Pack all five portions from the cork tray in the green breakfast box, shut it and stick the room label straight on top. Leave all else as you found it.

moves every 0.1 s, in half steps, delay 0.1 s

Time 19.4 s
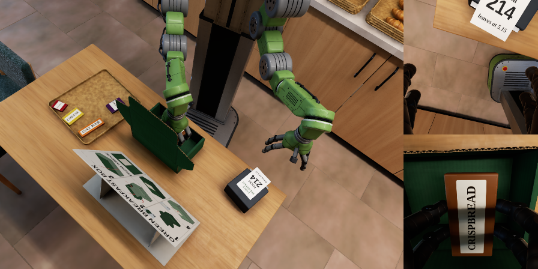C561 R506745381499600501577501436052t518467647i518536646m482535646r482467646e502706454 L608731358500600500409500542126t518574647i518426647m482426647r482574647e594694430

R502578499
R500578503
R498568501
R498552501
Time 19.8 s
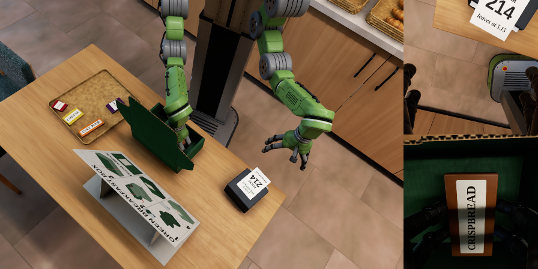C561 R508763379500600501577501436052t518467647i518536646m482535646r482467646e502713455 L607731358500600500409500542126t518574647i518426647m482426647r482574647e594694430

R498534501
R500516503
Re500470500
R500500503500500500500
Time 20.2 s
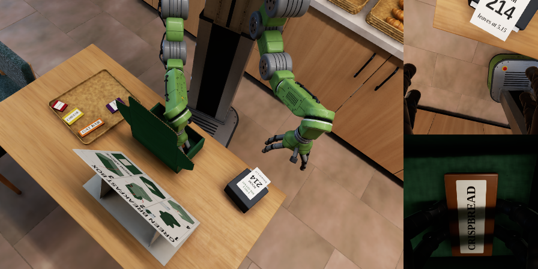C561 R508770379500600500577500436052t518467647i518536646m482535646r482467646e502715456 L608731358500600500409500542126t518574647i518426647m482426647r482574647e594694430

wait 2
Rt500508498i500490498m500490498r500510498
Rt500503500i500497500m500497500r500503500
Rt500499500i500501500m500501500r500499500
Rt500499500i500501500m500501500r500499500
Rt500498500i500502500m500502500r500498500
Rt500498500i500502500m500502500r500498500
Rt500493500i500506500m500506500r500494500
Ri500508500m500508500r500492500
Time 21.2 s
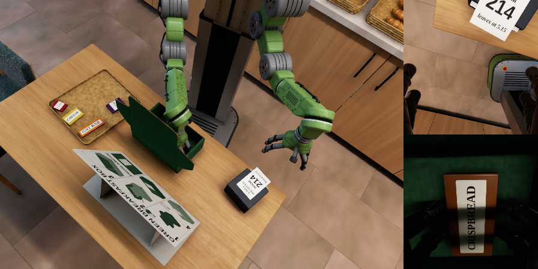C561 R508770379500600500577500436057t518464647i518538646m482537646r482464647e502715456 L608731358500600500409500542126t518574647i518426647m482426647r482574647e594694430

Ri500508500m500508500r500492500
Ri500507500m500506500r500494500
R500494503m500504500r500496500
R498460501
